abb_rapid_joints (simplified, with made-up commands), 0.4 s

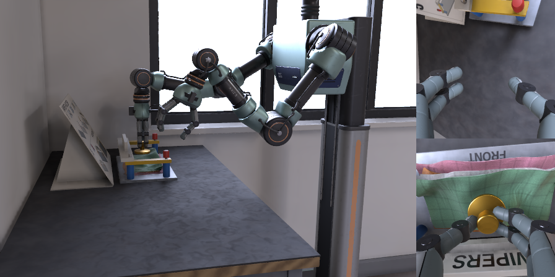R joints 55 -16 46 -9 -101 -79, 653 -87 99, 0 0 -100, 0 100 0, 18, tips 0 -17 145, 12 18 146, -12 18 146. L joints 29 -7 111 -5 -114 7, 579 201 193, 41 -4 -91, -90 -14 -40, 59, tips 0 39 146, 12 -38 146, -12 -38 147. Torso joints 706. Base. Camera 757 1500 426, -21 -96 -19, -98 22 1
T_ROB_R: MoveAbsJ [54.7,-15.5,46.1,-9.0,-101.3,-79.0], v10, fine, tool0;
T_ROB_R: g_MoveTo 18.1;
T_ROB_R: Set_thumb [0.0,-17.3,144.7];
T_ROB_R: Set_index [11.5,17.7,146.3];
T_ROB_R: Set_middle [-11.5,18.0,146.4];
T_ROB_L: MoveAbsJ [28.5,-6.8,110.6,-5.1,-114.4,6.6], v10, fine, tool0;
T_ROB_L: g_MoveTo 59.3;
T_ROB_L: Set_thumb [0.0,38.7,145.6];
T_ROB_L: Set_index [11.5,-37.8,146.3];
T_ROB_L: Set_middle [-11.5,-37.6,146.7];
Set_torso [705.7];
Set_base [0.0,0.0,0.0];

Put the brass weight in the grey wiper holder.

T_ROB_R: MoveAbsJ [54.6,-15.5,45.0,-8.9,-99.9,-78.9], v20, fine, tool0;
T_ROB_R: g_MoveTo 3.5;
T_ROB_R: Set_thumb [0.0,1.5,135.8];
T_ROB_R: Set_index [11.5,2.7,140.5];
T_ROB_R: Set_middle [-11.5,1.1,139.5];
T_ROB_L: MoveAbsJ [28.5,-6.8,110.7,-5.1,-114.5,6.6], v10, fine, tool0;
T_ROB_L: g_MoveTo 59.6;
T_ROB_L: Set_thumb [0.0,39.0,145.7];
T_ROB_L: Set_index [11.5,-38.2,146.3];
T_ROB_L: Set_middle [-11.5,-37.9,146.8];
Set_base [-0.2,-0.1,0.0];
